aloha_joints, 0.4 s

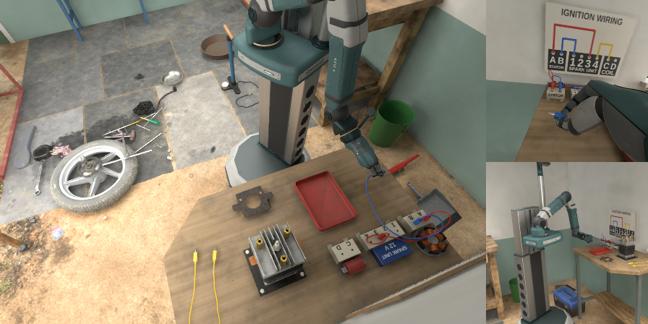R joints -78 52 119 -51 43, 146 572 883, -31 55 -78, 70 68 20, 0, tips 16 36 124, 17 57 125, 6 44 67. Torso joints 695. Base. Camera 760 624 1631, -38 -43 -82, -71 71 -5
[-1.362, 0.907, 2.078, -0.888, 0.756, 0.00, 0.016, 0.036, 0.124, 0.017, 0.057, 0.125, 0.006, 0.044, 0.067, 0.695, 0.000, 0.000, 0.000]

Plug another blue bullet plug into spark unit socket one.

[-1.356, 0.879, 2.014, -0.855, 0.251, 0.00, 0.017, 0.047, 0.120, 0.018, 0.048, 0.122, 0.006, 0.044, 0.064, 0.695, 0.000, 0.000, 0.000]
